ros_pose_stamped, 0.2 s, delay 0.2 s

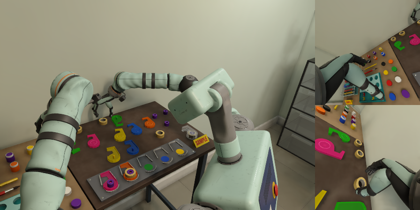R 750 -207 56, -1 1 -100, 87 49 0, 50, tips 13 8 105, 17 70 106, 4 70 106. L 577 203 254, 0 0 -100, -100 0 0, 81, tips 13 10 103, 18 -89 104, 3 -90 105. Base. Camera 88 579 689, 38 -78 -49, -88 -47 6
right_pose: {position: {x: 0.7496, y: -0.2066, z: 0.0563}, orientation: {x: -0.507, y: -0.862, z: 0.000, w: 0.005}}
right_gripper: {position: 0.0497}
right_thumb: {thumb_x: 0.0129, thumb_y: 0.0079, thumb_z: 0.1046}
right_index: {index_x: 0.0173, index_y: 0.0700, index_z: 0.1057}
right_middle: {middle_x: 0.0036, middle_y: 0.0704, middle_z: 0.1055}
left_pose: {position: {x: 0.5765, y: 0.2032, z: 0.2536}, orientation: {x: 0.707, y: -0.707, z: -0.001, w: 0.000}}
left_gripper: {position: 0.0806}
left_thumb: {thumb_x: 0.0127, thumb_y: 0.0103, thumb_z: 0.1033}
left_index: {index_x: 0.0178, index_y: -0.0891, index_z: 0.1042}
left_middle: {middle_x: 0.0034, middle_y: -0.0896, middle_z: 0.1052}
base: {forward: 0.0000, left: 0.0000, turn_left: 0.000}

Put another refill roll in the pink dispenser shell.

right_pose: {position: {x: 0.7615, y: -0.2147, z: 0.0426}, orientation: {x: -0.502, y: -0.865, z: 0.001, w: 0.001}}
right_gripper: {position: 0.0500}
right_thumb: {thumb_x: 0.0129, thumb_y: 0.0077, thumb_z: 0.1046}
right_index: {index_x: 0.0173, index_y: 0.0702, index_z: 0.1057}
right_middle: {middle_x: 0.0036, middle_y: 0.0706, middle_z: 0.1056}
left_pose: {position: {x: 0.5763, y: 0.2034, z: 0.2537}, orientation: {x: 0.707, y: -0.707, z: -0.001, w: 0.000}}
base: {forward: 0.0001, left: 0.0002, turn_left: 0.001}
